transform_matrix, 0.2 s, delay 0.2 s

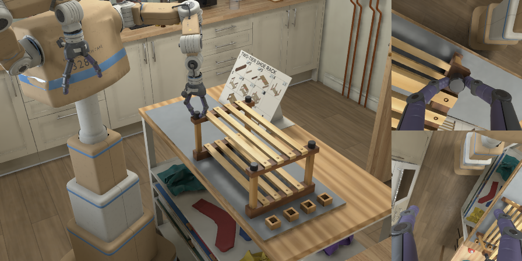R 284 -201 526, 0 0 -100, 0 100 0, 126, tips 0 -74 146, 0 74 147. L 427 224 239, 0 0 -100, -100 -7 0, 21, tips 0 19 145, 0 -18 146. Base. Camera 1434 -1033 1161, -53 66 -53, 80 60 -5
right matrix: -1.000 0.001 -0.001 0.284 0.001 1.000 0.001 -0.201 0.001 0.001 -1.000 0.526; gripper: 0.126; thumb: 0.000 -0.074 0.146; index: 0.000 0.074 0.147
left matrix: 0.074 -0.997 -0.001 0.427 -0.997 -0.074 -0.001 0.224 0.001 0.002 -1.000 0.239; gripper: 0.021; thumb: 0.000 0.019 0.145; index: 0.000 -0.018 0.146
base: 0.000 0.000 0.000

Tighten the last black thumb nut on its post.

right matrix: -1.000 0.001 -0.002 0.284 0.001 1.000 0.001 -0.201 0.002 0.001 -1.000 0.526
left matrix: -0.641 -0.768 -0.003 0.427 -0.768 0.641 0.000 0.225 0.001 0.002 -1.000 0.240; gripper: 0.006; thumb: 0.000 0.006 0.141; index: 0.000 0.001 0.138
